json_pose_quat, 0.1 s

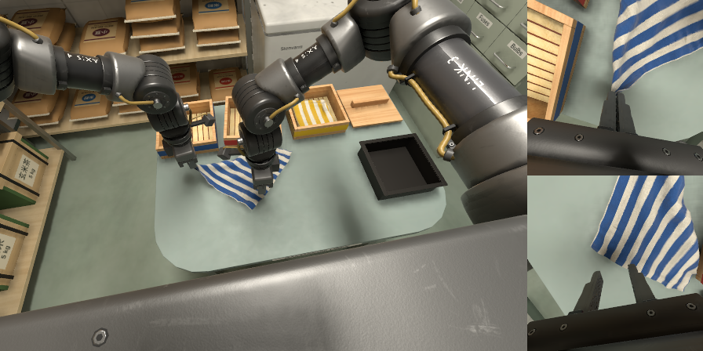R 425 -61 89, 0 0 -100, 100 -5 0, 40. L 526 124 87, 0 0 -100, -98 -18 0, 2. Camera 115 -12 686, 48 -9 -87, -18 -98 0
{"right": {"position": [0.425, -0.061, 0.089], "rotation": [0.000, 0.724, 0.690, 0.003], "gripper": 0.040}, "left": {"position": [0.526, 0.124, 0.087], "rotation": [0.000, 0.767, -0.642, 0.002], "gripper": 0.002}}

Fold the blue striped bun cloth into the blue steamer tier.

{"right": {"position": [0.409, -0.045, 0.075], "rotation": [-0.001, 0.723, 0.691, 0.002]}, "left": {"gripper": 0.000}}
